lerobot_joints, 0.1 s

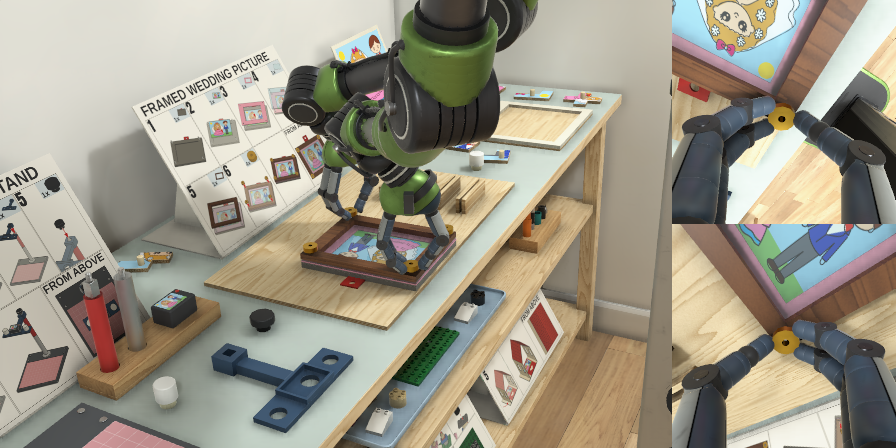R joints -4 18 54 -33 -93 -54, 515 -252 53, 1 0 -100, 46 89 1, 16, tips 0 -17 145, 12 16 146, -12 15 146. L joints -44 12 62 36 -91 62, 328 -112 53, 1 -1 -100, -92 -39 0, 16, tips 0 17 145, 12 -16 146, -12 -15 146. Torso joints 745. Base. Camera -178 919 684, 47 -76 -44, -87 -49 -8
{"right_j1.pos": -3.9, "right_j2.pos": 17.8, "right_j3.pos": 53.8, "right_j4.pos": -33.4, "right_j5.pos": -93.5, "right_j6.pos": -54.0, "right_grip.pos": 13, "right_thumb_x.pos": 0.0, "right_thumb_y.pos": -17.4, "right_thumb_z.pos": 144.6, "right_index_x.pos": 11.5, "right_index_y.pos": 16.0, "right_index_z.pos": 146.1, "right_middle_x.pos": -11.5, "right_middle_y.pos": 15.4, "right_middle_z.pos": 145.6, "left_j1.pos": -44.4, "left_j2.pos": 12.0, "left_j3.pos": 62.0, "left_j4.pos": 36.3, "left_j5.pos": -91.0, "left_j6.pos": 62.2, "left_grip.pos": 12, "left_thumb_x.pos": 0.0, "left_thumb_y.pos": 17.1, "left_thumb_z.pos": 144.7, "left_index_x.pos": 11.5, "left_index_y.pos": -16.2, "left_index_z.pos": 145.9, "left_middle_x.pos": -11.5, "left_middle_y.pos": -15.4, "left_middle_z.pos": 146.3, "t1.pos": 744.9, "forward.pos": 0.0, "left.pos": 0.0, "turn_left.pos": 0.0}

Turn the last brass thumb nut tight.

{"right_j1.pos": 0.0, "right_j2.pos": 25.4, "right_j3.pos": 41.9, "right_j4.pos": -16.5, "right_j5.pos": -103.9, "right_j6.pos": -24.1, "right_grip.pos": 1, "right_thumb_x.pos": 0.0, "right_thumb_y.pos": -9.1, "right_thumb_z.pos": 141.8, "right_index_x.pos": 11.5, "right_index_y.pos": 9.5, "right_index_z.pos": 144.1, "right_middle_x.pos": -11.5, "right_middle_y.pos": 11.1, "right_middle_z.pos": 144.0, "left_j1.pos": -48.0, "left_j2.pos": 19.3, "left_j3.pos": 51.6, "left_j4.pos": 21.4, "left_j5.pos": -104.7, "left_j6.pos": 32.6, "left_grip.pos": 1, "left_thumb_x.pos": 0.0, "left_thumb_y.pos": 7.9, "left_thumb_z.pos": 141.4, "left_index_x.pos": 11.5, "left_index_y.pos": -10.2, "left_index_z.pos": 143.8, "left_middle_x.pos": -11.5, "left_middle_y.pos": -8.4, "left_middle_z.pos": 143.8, "t1.pos": 744.8, "forward.pos": 0.1, "left.pos": -0.2, "turn_left.pos": 0.0}
